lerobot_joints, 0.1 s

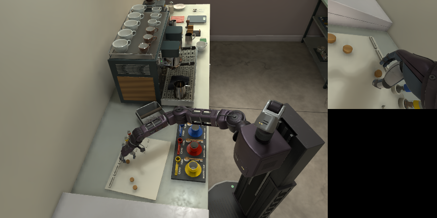R joints 69 45 -73 59 73 -47 11, 651 -309 27, 0 5 -100, 100 7 0, 46, tips 13 10 104, 20 68 105, 6 69 105, -8 34 55, -18 33 50. Torso joints 694. Base. Camera 550 422 1208, -13 -66 -74, -96 28 -8
{"j1.pos": 69.1, "j2.pos": 45.1, "j3.pos": -72.7, "j4.pos": 58.6, "j5.pos": 72.7, "j6.pos": -47.2, "j7.pos": 10.7, "grip.pos": 57, "thumb_x.pos": 12.8, "thumb_y.pos": 10.1, "thumb_z.pos": 104.2, "index_x.pos": 19.5, "index_y.pos": 68.3, "index_z.pos": 105.1, "middle_x.pos": 5.9, "middle_y.pos": 68.9, "middle_z.pos": 105.0, "ring_x.pos": -7.8, "ring_y.pos": 33.6, "ring_z.pos": 55.5, "little_x.pos": -18.1, "little_y.pos": 32.6, "little_z.pos": 50.0, "t1.pos": 693.6, "forward.pos": 0.0, "left.pos": 0.0, "turn_left.pos": 0.0}

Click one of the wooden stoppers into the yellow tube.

{"j1.pos": 69.9, "j2.pos": 40.4, "j3.pos": -72.2, "j4.pos": 48.5, "j5.pos": 75.5, "j6.pos": -46.4, "j7.pos": 0.5, "grip.pos": 57, "thumb_x.pos": 12.9, "thumb_y.pos": 9.3, "thumb_z.pos": 104.0, "index_x.pos": 19.6, "index_y.pos": 68.7, "index_z.pos": 105.1, "middle_x.pos": 5.8, "middle_y.pos": 69.0, "middle_z.pos": 104.9, "ring_x.pos": -7.9, "ring_y.pos": 33.6, "ring_z.pos": 54.8, "little_x.pos": -18.0, "little_y.pos": 33.1, "little_z.pos": 49.4, "t1.pos": 693.6, "forward.pos": 0.0, "left.pos": 0.0, "turn_left.pos": 0.0}
